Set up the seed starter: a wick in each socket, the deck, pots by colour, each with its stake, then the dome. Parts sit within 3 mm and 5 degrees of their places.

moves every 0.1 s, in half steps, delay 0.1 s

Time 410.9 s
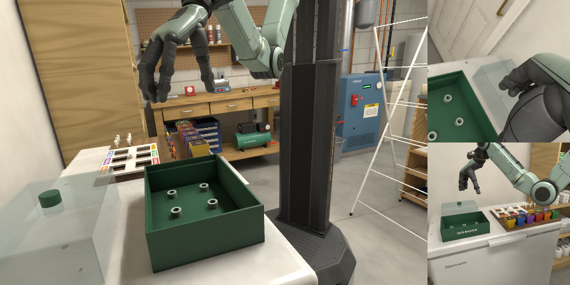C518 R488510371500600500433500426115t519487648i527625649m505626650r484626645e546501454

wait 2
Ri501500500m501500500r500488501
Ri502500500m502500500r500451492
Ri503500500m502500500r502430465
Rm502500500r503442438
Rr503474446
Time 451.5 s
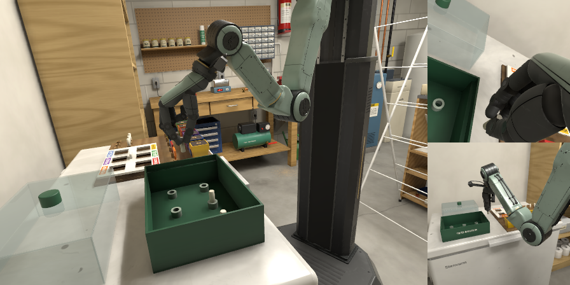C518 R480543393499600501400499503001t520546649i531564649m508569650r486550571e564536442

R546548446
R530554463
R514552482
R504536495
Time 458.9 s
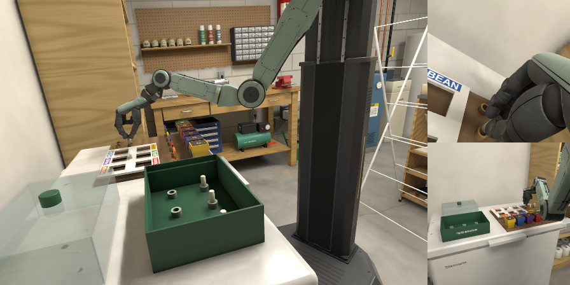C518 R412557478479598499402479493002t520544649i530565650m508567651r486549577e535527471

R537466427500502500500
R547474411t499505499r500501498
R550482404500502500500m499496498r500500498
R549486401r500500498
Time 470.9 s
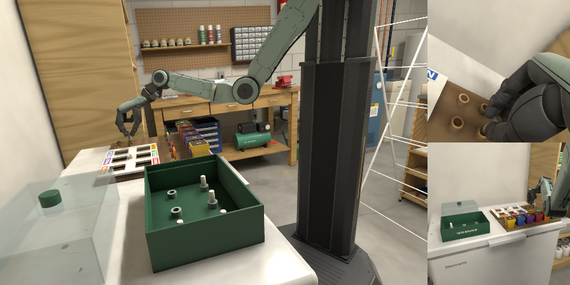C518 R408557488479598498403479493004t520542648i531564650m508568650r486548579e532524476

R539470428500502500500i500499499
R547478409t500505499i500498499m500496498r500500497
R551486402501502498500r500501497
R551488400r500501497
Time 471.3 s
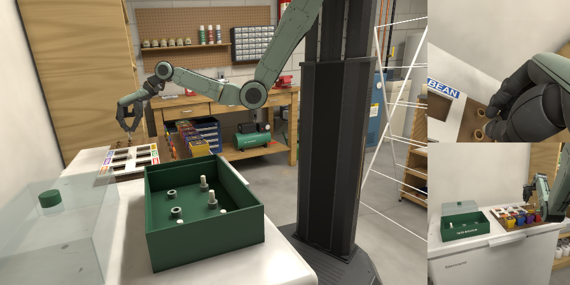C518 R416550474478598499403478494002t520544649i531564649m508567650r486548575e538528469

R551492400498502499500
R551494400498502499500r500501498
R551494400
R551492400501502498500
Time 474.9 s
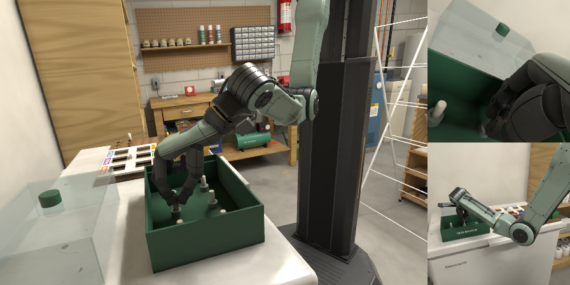C518 R478562356482598496402482504002t520544649i530564650m509567650r486550571e565533430

hold
Rt499505498i501500500
hold
Rt499504499m499497499
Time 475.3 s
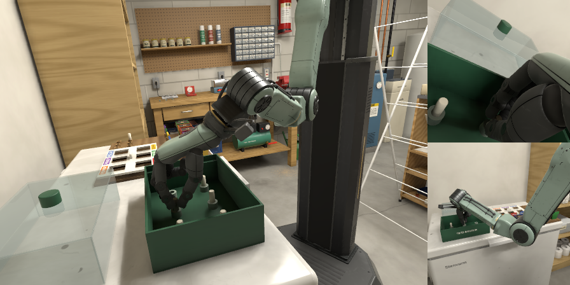C518 R478564356482598496402482504002t520544649i530565650m509567650r486550571e565534430

Rt500501500i499500500m500499500
Rt500499500m501500500
Rt500499500i499501500m500501500
Rt500499500i500501500
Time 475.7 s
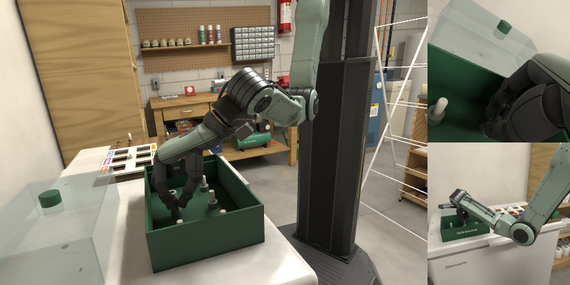C518 R478564356482598496402482504003t520543649i530565650m509567650r486550571e565534430

Rt500499500i500502500m500501500
Rt500497500i500504500m500503500
Rt500494500i500508500m500507499r500499503
Rt500496500r500499505
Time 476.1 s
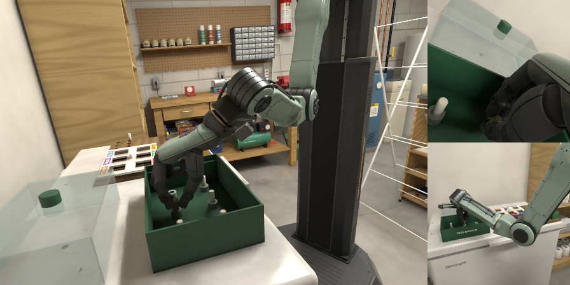C518 R478564356482598496402482504007t520541649i530567650m509569650r486550571e565534430

Rm500504500r500499506
R500496500i501502500r500499505
R500478500
R498456504r500500502
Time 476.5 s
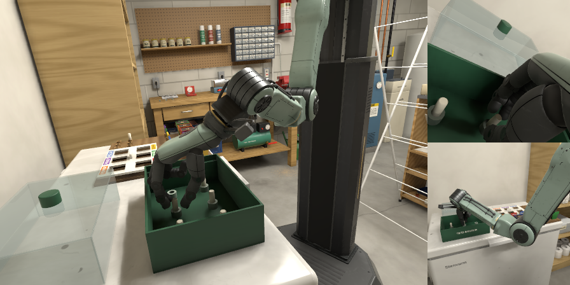C518 R478564356482598496402482504018t520537649i530574650m508575650r486549578e565534430

R491446516
R482446536
R468456562
R458468584500498500500
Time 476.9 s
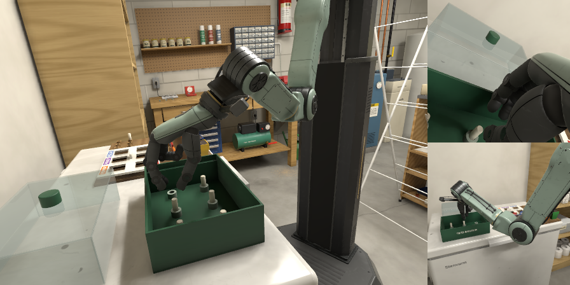C518 R476553360482598496402482504018t520537649i531575650m508575650r486549579e564533430

R453482595502498501500
R452492597
R450498596502498501500
R450502596
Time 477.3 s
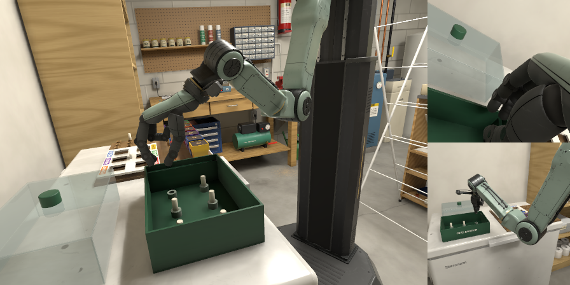C518 R466548379482598496402482503018t520537649i531575650m508575650r486549579e562535438

R452504597
R451506599501498503500
R452506597
R452504597
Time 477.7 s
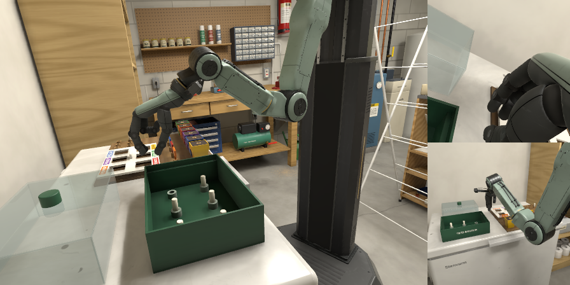C518 R455549401481598496402481501018t520537649i531575650m508575650r486549579e562537447

R450506596502498501500
R450506596504498502500
R452506597
R452504597501500503500
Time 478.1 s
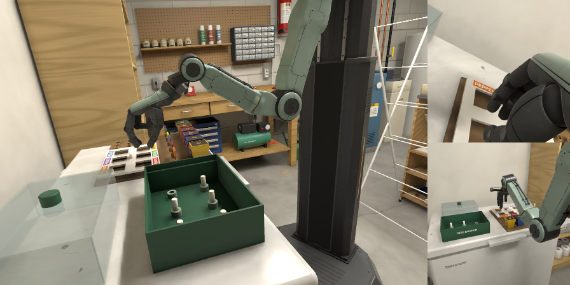C518 R444550422481598497402481499018t520537649i531575650m508575650r486549579e559537453

R452504597501498503500
R452506597502498501500
R450506596502498501500
R452506597
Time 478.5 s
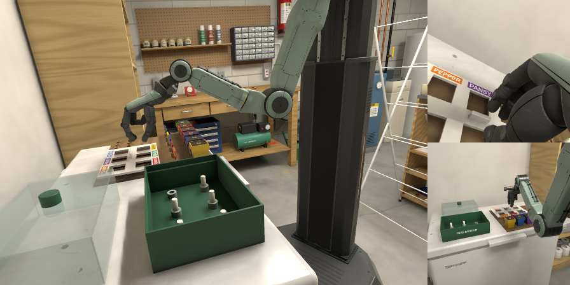C518 R433552444481598497402480497018t520537649i531575650m508575650r486549579e553535459

R452504597
R452504597502498501500
R452504597
R452506597
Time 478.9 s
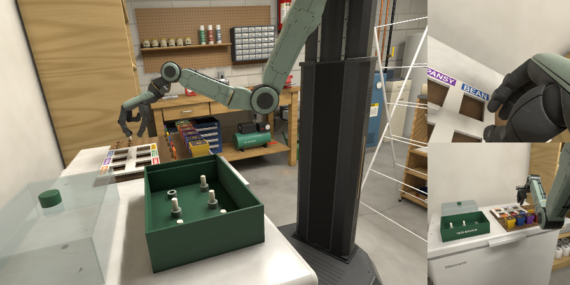C518 R422553465481598497402481496018t520537649i531575650m508575650r486549579e544531466

R452506597503498503500
R453506595
R455508590
R460508579502500501500
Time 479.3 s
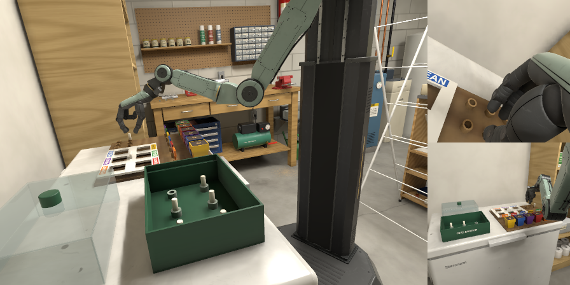C518 R412554487480598498402480494018t520537649i531575650m508575650r486549579e534525475

R471510555
R485512528
R496508509
hold
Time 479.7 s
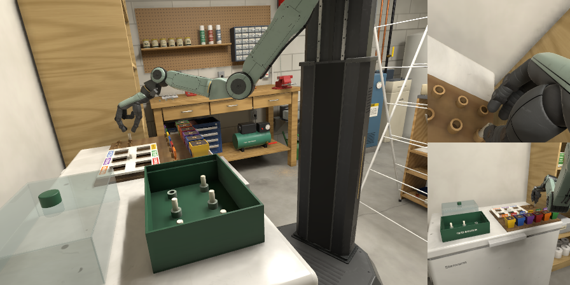C518 R405557500480598498402480493018t520537649i531575650m508575650r486549579e527519481

hold
hold
R500522500t499502500i500499500m500498500
R500540500t499505500i500496500m500495500
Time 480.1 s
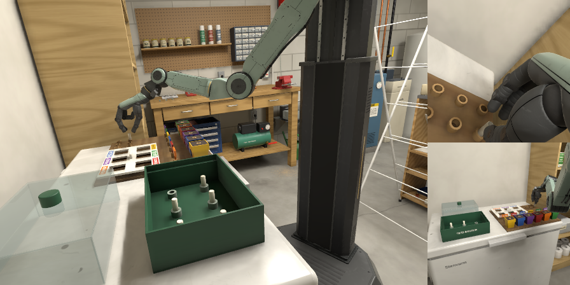C518 R405557500479598499402479494018t520537649i531575650m508575650r486549579e527519481

R500532500m500495500
Rt500505500i500496500m500495500
Rt500504500i500496500m500495500
Rt500504500i500496500m500494500
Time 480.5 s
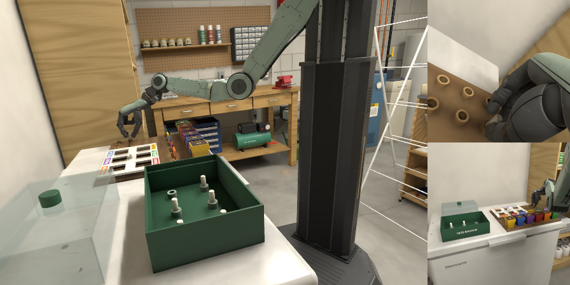C518 R405563500480598499402479494009t519542649i531571650m508570650r486549579e528520481

R501494498t500500499i500495500m500499500
R501486498t500500499i500495500
R501474498i500495500
R502464496t500504500i499500500m499496499
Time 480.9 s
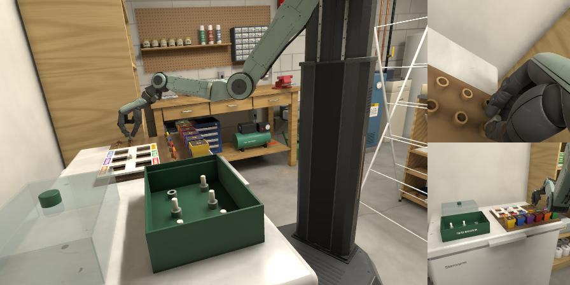C518 R405561500479598499402479494004t519543648i531565650m509568651r486549579e528520481

R512462479t501506499i499501499m499495498r500500497
R524468456t501505499i499501499m500496499
R537474431i500498499r500500496
R546476413500502500500t499504499r500500497
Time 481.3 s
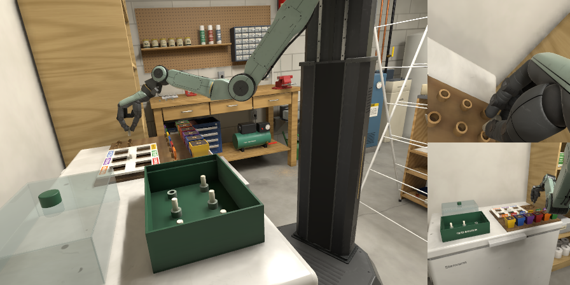C518 R408554495479598499402479494002t520544649i530566650m508566650r486549577e530522479

R551482407t499505499r500501497
R551486407r500501497
R551488407498502499500m499496498
R552490405t499505498r500501498
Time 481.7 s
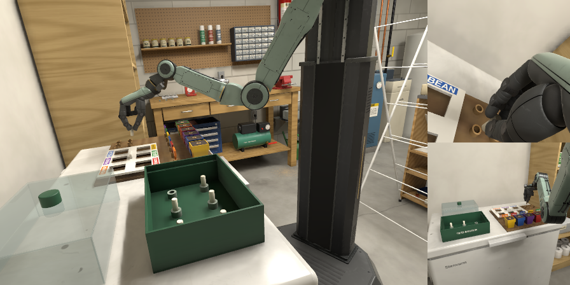C518 R418549475479598499402479495002t520544649i531565649m509566651r486550573e540529470

R550492404501502498500
R550492404501502498500
R552492405
R552492405498502499500
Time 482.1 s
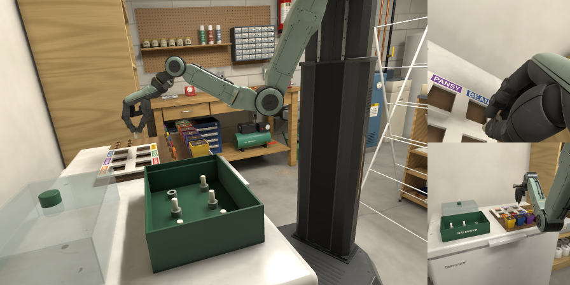C518 R429547455479598500402479497001t520544648i531564649m508566650r486551571e549534462

R551492407
R551492407501502498500
R550492404t498505499
R550492404498502499500
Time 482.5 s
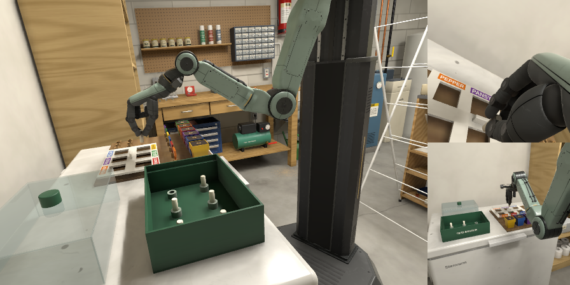C518 R441545434479598500402479499001t520544648i531564649m508566650r486551571e557536455

R551490407
R551490407
R551492407501502498500
R551494407
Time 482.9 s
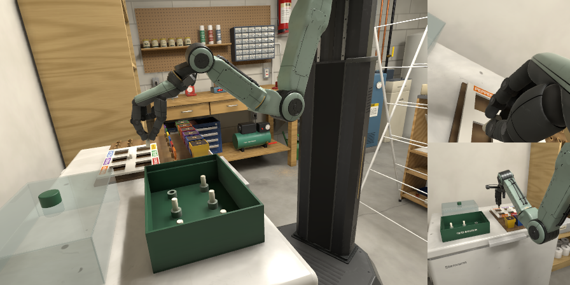C518 R452543413479598500402479500001t520544649i531564649m508566650r486551571e561537450

R550496404498502499500
R551500407
R550510408
R548524414501502498500
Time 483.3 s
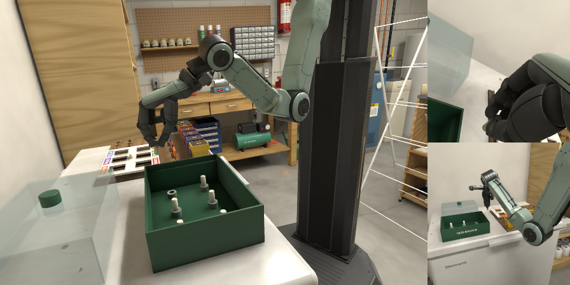C518 R463542392479598500402479502001t519545649i531564649m508566650r486551571e563536443

R539542428
R528554447
R516554470498500499500
R508546488
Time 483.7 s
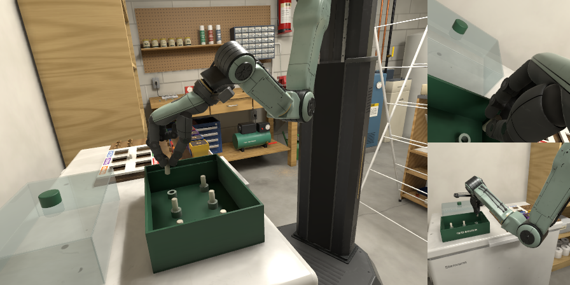C518 R472551376479598502402479503001t519545649i531564649m508566650r486551571e566536438

R501528498i499500500m500497499
Rt499504499r500499501
hold
Ri500499500
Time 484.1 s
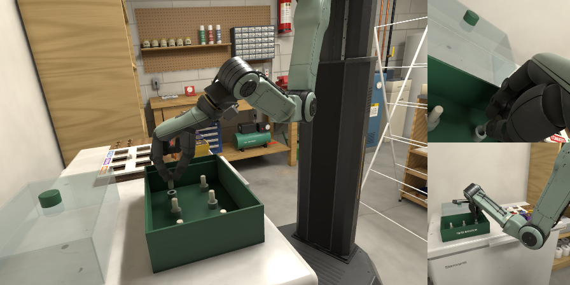C518 R473557375479598501402479503001t519545649i530565650m508566650r486550571e567537439

Rr500500501
hold
hold
R499500502
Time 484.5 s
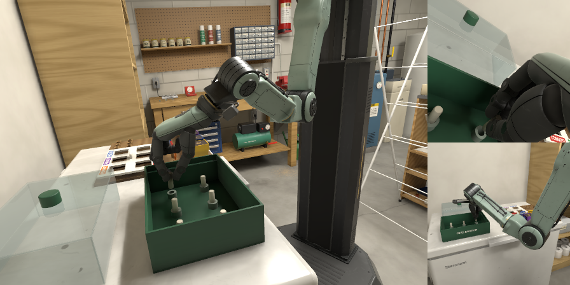C518 R473557375479598501402479503002t519545649i530565650m508566650r486550573e567537439

hold
hold
hold
R499502502496500498500
R497504501494500495500
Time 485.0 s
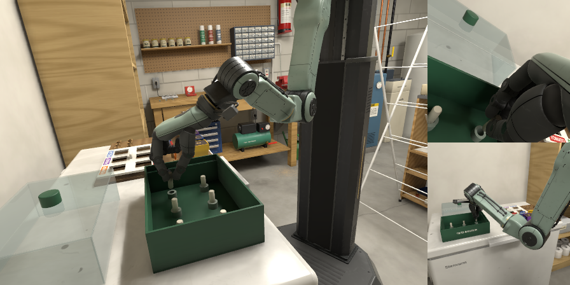C518 R473557375480598500402480503002t519545649i530565650m508566650r486550573e567537439

R499508502
R500512500498500499500
R500516500
R500516500
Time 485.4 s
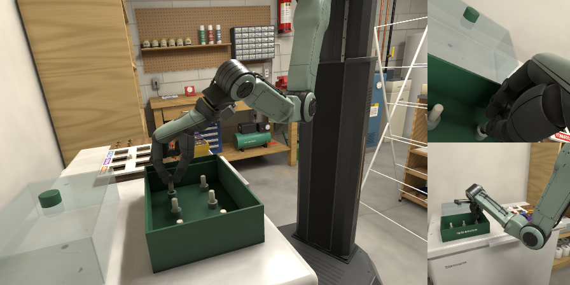C518 R473560375482598498402482504002t519544649i530565650m508566650r486550573e567537440

R500518500
R497520501
R497512501
hold
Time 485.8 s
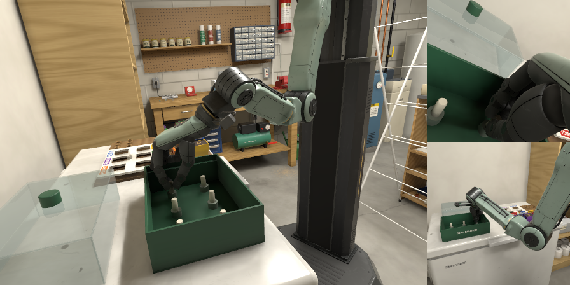C518 R472563375482598498402482504002t519545649i531565650m508566650r486550573e568537441

hold
Rt499503499m500498499
Rt500501500i500499500m500499500
Rt500499500i500501500m500501500
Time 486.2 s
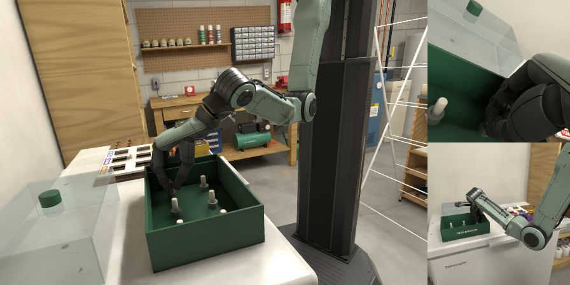C518 R472564375482598498402482504002t519544649i531565650m508566651r486550573e568537441

hold
Rt500499500i500502500m500501500
Rt500499500m500501500
Rt500497500i500504500m500504500
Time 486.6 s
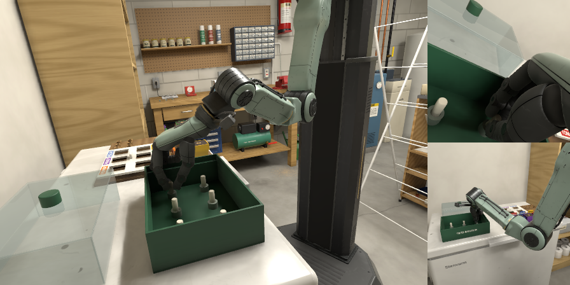C518 R472563375482598498402482504005t519543649i531567650m508567651r486550573e568537441

Rt500494500i500508500m500509500r500499502
Rt500492500i500509500m500509499r500499504
Rt500495500r500499505
Rm500502500r500500504
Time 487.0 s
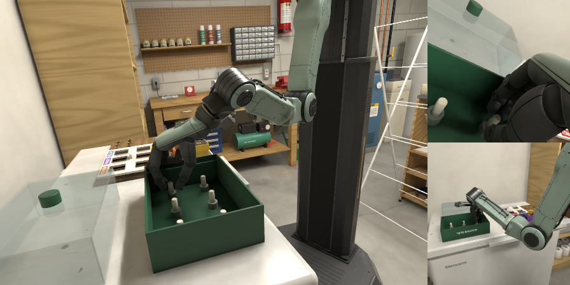C518 R472564375482598498402482504020t519536649i531575650m508576650r486549576e568537441

hold
R500496500
R500478500r500500501
R498456504
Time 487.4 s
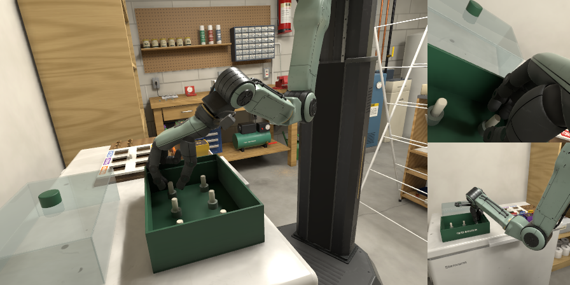C518 R472563375482598498402482504022t519535649i531577650m508577650r486549579e568537441

R489442515501498498500
R474442532502496496500
R457454557500492496500
R443470578501488494500
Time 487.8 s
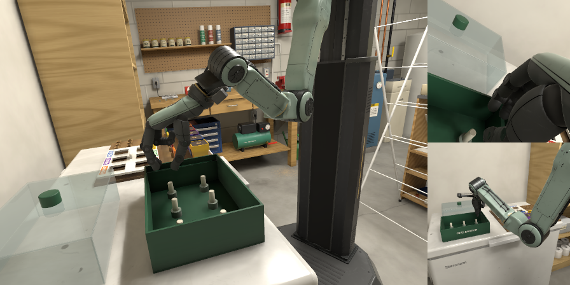C518 R469551380483599497401483502022t519535649i531577650m508577650r486549580e565536440

R435482587503488493500
R432492588503488493500
R432502588502488495500
R434506589502488495500
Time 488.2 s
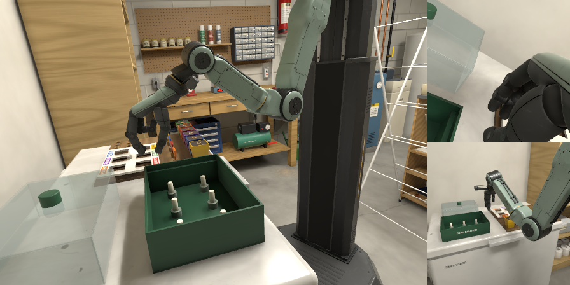C518 R454548399489599498401489492022t519535649i531577650m508577650r486549580e557535444

R435508591503488493500
R433512590502488495500
R434516589502488495500
R436516588502488495500
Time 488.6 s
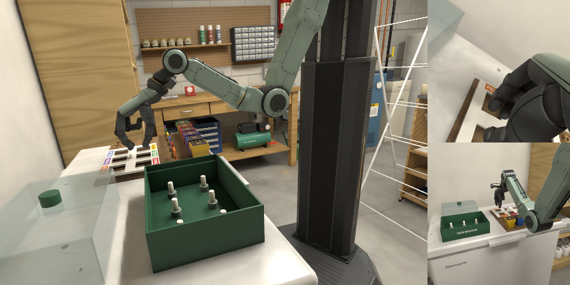C518 R440550419495600498402494482022t519535649i531577650m508577650r486549580e548532450

R438520584502488495500
R444524576502490495500
R461528553502494496500
R479528528
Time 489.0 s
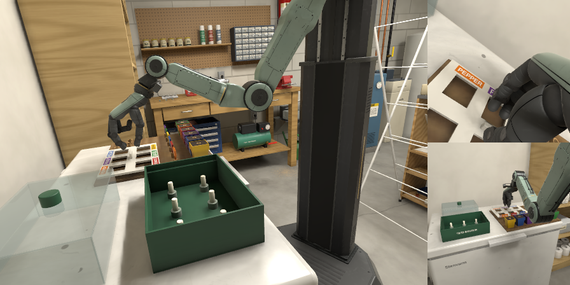C518 R427555436500600500404500473022t519535649i531577650m508577650r486549580e537528457

R493518510
hold
hold
R501498498500498500500
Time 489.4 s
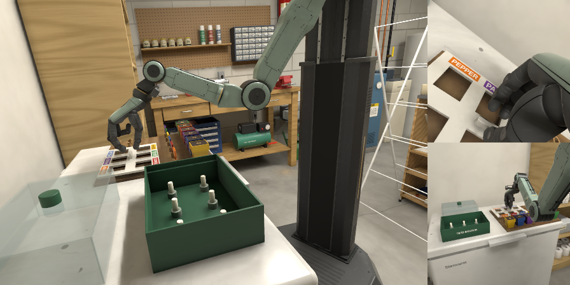C518 R426558439500600500404500473022t519535649i531577650m508577650r486549580e535527458

hold
R500500500500500500500
hold
hold
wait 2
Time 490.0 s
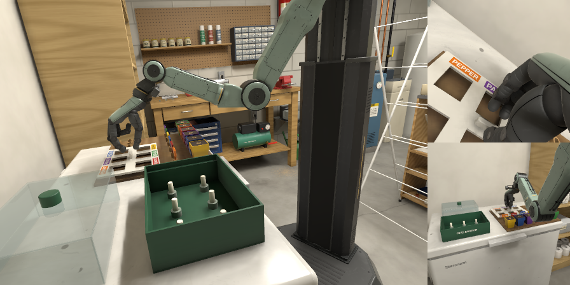C518 R426558439500600500404500472022t519535649i531577650m508577650r486549580e535527458

hold
R501522498t500505500i500496500m500496500
R503542499t500506500i500495500m500494500
R502532501t500506500i500495500m500494500
Rt500506500i500494500m500494500
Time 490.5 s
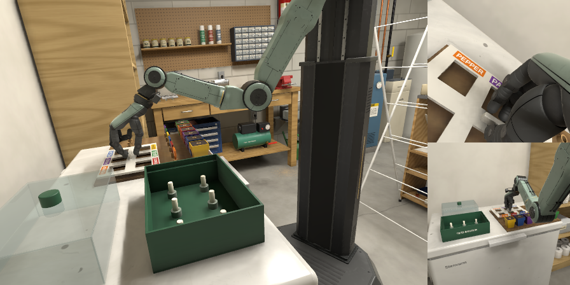C518 R426564439500600500404500472013t519540649i531573650m508573650r486549580e536528458

R500500500t500505500i500495500m500494500
Rt500506500i500494500m500494500
Rt500500499i500494499m500499499
Rt501506498i499498499m500498498
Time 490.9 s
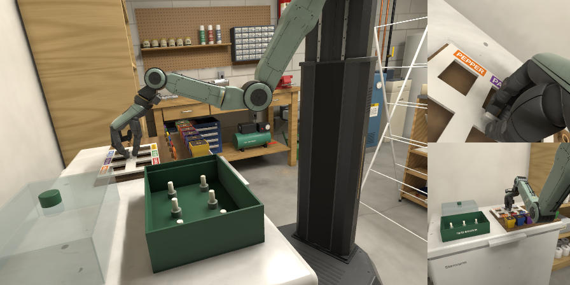C518 R426564439500600500404500472005t519543650i531567651m508567651r486549580e537528458

Rt501512496i499496498m500495497r500500497
Rt502519494i498495497m500493497
R500494500i499493497r500500496
R500486500r500500497
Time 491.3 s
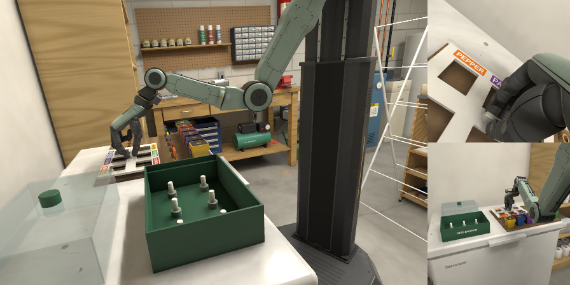C518 R426564439500600500404500472003t519545649i531567650m508567650r486549577e537528458

R501468498r500500497
R506452492t502516495r500501497
R517440477r500501497
R531436459
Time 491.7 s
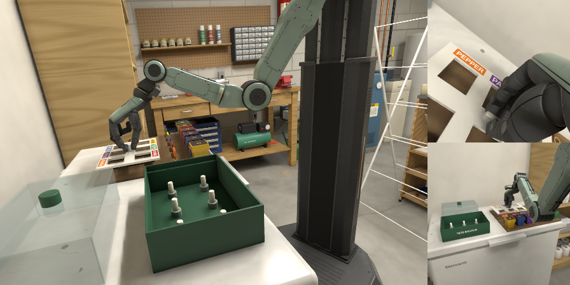C518 R427556437500600500404500473003t520545649i531567650m508567650r486549573e536527458

R545446439r500501497
R556460424
R563472419m499492496r500501497
R564480417
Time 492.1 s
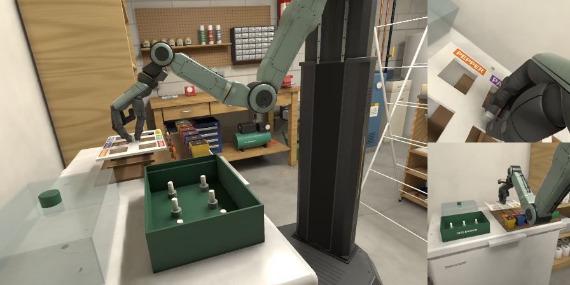C518 R437546423499600500404499472003t520545649i531567650m508567650r486551570e539529453

R565490415
R565494415
R565498415
R565498415
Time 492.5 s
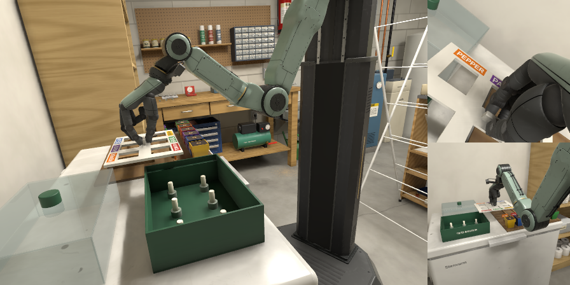C518 R451543405499600500404499473003t520545649i531567650m508567650r486551568e546531446

R565498415
R562496416
R564500417
R565500415
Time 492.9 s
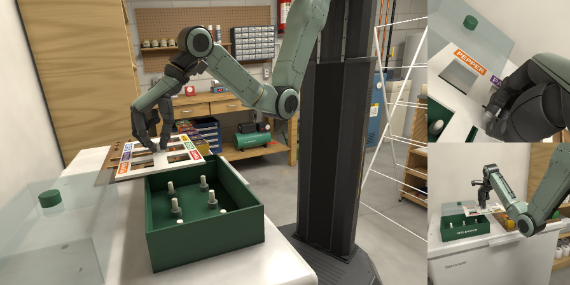C518 R466543386500600500404500473003t520545649i531567650m508567650r486551568e553533440

R565500415
R562502416
R559506421
R554510430
